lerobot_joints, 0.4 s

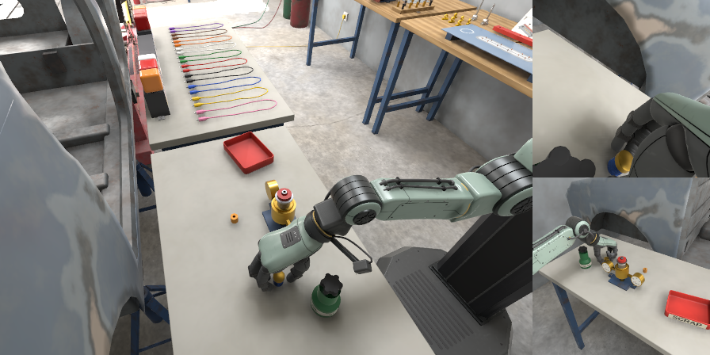R joints 12 23 80 -1 -64 2, 739 -124 22, 4 -1 -100, 97 -23 4, 33, tips 19 30 149, 31 81 149, 8 82 150, -13 49 77. Torso joints 705. Camera 879 115 642, -28 -63 -73, -91 41 0
{"j1.pos": 12.0, "j2.pos": 23.4, "j3.pos": 80.3, "j4.pos": -1.1, "j5.pos": -64.1, "j6.pos": 1.7, "grip.pos": 28, "thumb_x.pos": 19.0, "thumb_y.pos": 30.0, "thumb_z.pos": 148.5, "index_x.pos": 30.9, "index_y.pos": 81.3, "index_z.pos": 149.4, "middle_x.pos": 7.7, "middle_y.pos": 82.4, "middle_z.pos": 150.0, "ring_x.pos": -13.2, "ring_y.pos": 49.4, "ring_z.pos": 77.0, "t1.pos": 705.5}

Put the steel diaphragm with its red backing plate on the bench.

{"j1.pos": 11.9, "j2.pos": 25.4, "j3.pos": 83.1, "j4.pos": -1.4, "j5.pos": -71.0, "j6.pos": 1.6, "grip.pos": 29, "thumb_x.pos": 19.2, "thumb_y.pos": 29.7, "thumb_z.pos": 148.6, "index_x.pos": 30.9, "index_y.pos": 82.2, "index_z.pos": 150.4, "middle_x.pos": 7.7, "middle_y.pos": 82.5, "middle_z.pos": 149.9, "ring_x.pos": -13.3, "ring_y.pos": 48.3, "ring_z.pos": 79.8, "t1.pos": 705.5}
